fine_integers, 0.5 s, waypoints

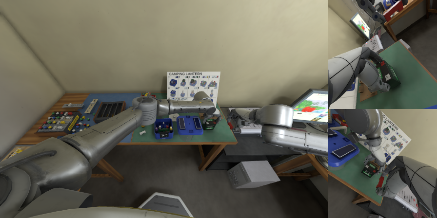R 541 -312 183, 0 0 -100, 98 20 0, 23, tips 14 24 134, 17 76 136, 7 49 68, -12 47 60. L 641 -249 65, 0 1 -100, -21 98 1, 65, tips 12 -9 134, 26 -91 136, 7 -91 136, -11 -44 70. Base. Head 8 46. Camera 136 7 683, 69 10 -72, 14 -99 0
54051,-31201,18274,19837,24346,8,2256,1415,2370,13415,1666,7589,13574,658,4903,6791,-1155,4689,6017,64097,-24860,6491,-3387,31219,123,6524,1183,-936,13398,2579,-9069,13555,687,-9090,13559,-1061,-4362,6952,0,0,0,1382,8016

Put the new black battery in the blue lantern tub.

54057,-31201,18276,19833,24343,-3,755,1320,3594,13200,1778,6413,13304,659,4911,6793,-1107,4623,6050,64132,-24921,8375,-3388,31219,114,4947,1397,-4124,12899,2477,-7472,13354,674,-7588,13250,-1059,-4414,6373,0,0,2,1381,8018
